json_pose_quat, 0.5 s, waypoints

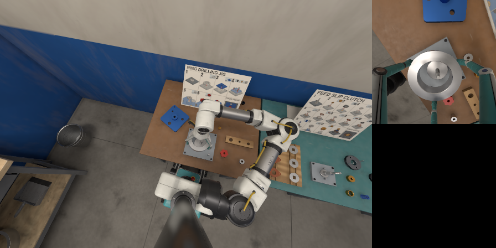R 315 6 121, 0 1 -100, 58 -82 -1, 133, tips 0 -69 200, 63 37 200, -66 39 200. Base. Camera 86 11 953, 34 11 -93, 30 -95 0
{"arm": {"position": [0.315, 0.006, 0.121], "rotation": [0.005, -0.953, -0.304, 0.001], "gripper": 0.133, "thumb": [0.000, -0.069, 0.200], "index": [0.063, 0.037, 0.200], "middle": [-0.066, 0.039, 0.200]}, "base": [0.000, 0.000, 0.000]}

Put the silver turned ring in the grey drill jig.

{"arm": {"position": [0.319, -0.011, 0.062], "rotation": [0.000, -0.953, -0.303, 0.002], "gripper": 0.118, "thumb": [0.000, -0.029, 0.198], "index": [0.007, 0.007, 0.193], "middle": [-0.008, 0.005, 0.194]}}
